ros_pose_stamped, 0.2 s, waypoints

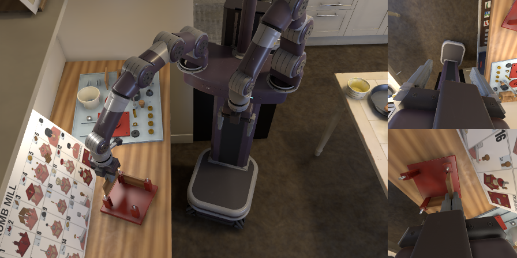R 571 -366 146, 1 0 -100, -4 -100 0, 7. L 346 56 337, 0 0 -100, 0 -100 0, 94. Base. Camera 1122 135 1292, -60 -18 -78, -29 96 0
right_pose: {position: {x: 0.5713, y: -0.3660, z: 0.1457}, orientation: {x: -1.000, y: 0.019, z: -0.004, w: 0.001}}
right_gripper: {position: 0.0067}
left_pose: {position: {x: 0.3463, y: 0.0558, z: 0.3367}, orientation: {x: 1.000, y: 0.000, z: -0.001, w: 0.000}}
left_gripper: {position: 0.0940}
base: {forward: 0.0000, left: 0.0000, turn_left: 0.000}

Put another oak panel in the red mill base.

right_pose: {position: {x: 0.5713, y: -0.3660, z: 0.1357}, orientation: {x: -1.000, y: 0.019, z: -0.005, w: 0.001}}
right_gripper: {position: 0.0000}
left_pose: {position: {x: 0.3453, y: 0.0556, z: 0.3371}, orientation: {x: 1.000, y: 0.000, z: 0.000, w: 0.000}}
base: {forward: -0.0002, left: 0.0000, turn_left: 0.000}
